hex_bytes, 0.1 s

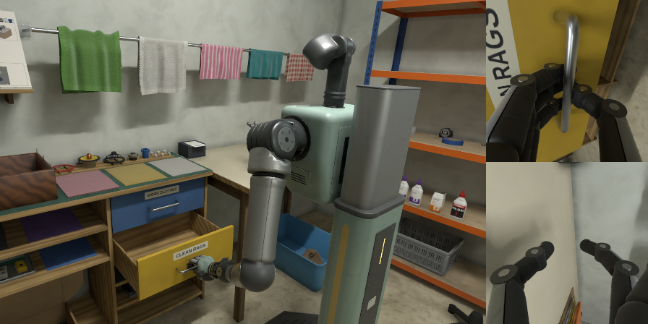R 81 397 1671, -60 36 72, -23 -93 28, 31, tips 0 -25 145, 23 102 129, 0 24 147, -23 103 129. L -158 820 1166, -61 41 68, 26 91 -31, 0, tips 0 5 143, 23 1 143, 0 -6 147, -23 2 143. Base. Camera 1286, 2 29 96, 100 -6 0

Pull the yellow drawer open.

800800800800800800C0C8008008008008008008008008008008008007FF7FF7F6800800800FFF800800800800800800800800800800800800800800800
